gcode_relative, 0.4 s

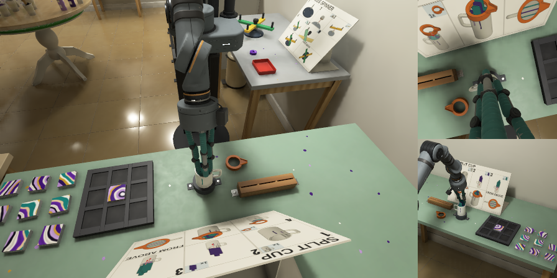R 711 -90 932, 38 1 -92, 46 -87 18, 24. Camera 1018 -137 1427, -63 12 -76, 19 98 0

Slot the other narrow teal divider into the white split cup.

G91 G1 X0.2 Y-0.1 Z-9.2 A0.0 B0.0 C0.0 S18.3
